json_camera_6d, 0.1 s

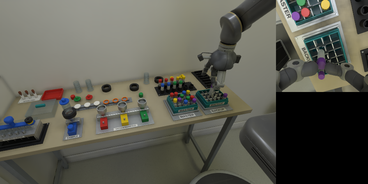R 361 -36 721, 3 78 63, 19 -62 76, 10, tips 0 -19 158, 30 101 173, 0 15 160, -30 101 173. Base. Camera 554, -4 -78 -62
{"arm": {"position": [0.361, -0.036, 0.721], "rotation": [-0.982, -0.093, 0.167, 0.188, -0.620, 0.761], "gripper": 0.010, "thumb": [0.000, -0.019, 0.158], "index": [0.030, 0.101, 0.173], "middle": [0.000, 0.015, 0.160], "ring": [-0.030, 0.101, 0.173]}, "base": [0.000, 0.000, 0.000]}

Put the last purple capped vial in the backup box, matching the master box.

{"arm": {"position": [0.361, -0.035, 0.722], "rotation": [-0.981, -0.087, 0.171, 0.188, -0.620, 0.762], "gripper": 0.000, "thumb": [0.000, -0.015, 0.156], "index": [0.030, 0.101, 0.173], "middle": [0.000, 0.010, 0.158], "ring": [-0.030, 0.101, 0.174]}, "base": [0.000, 0.000, 0.000]}
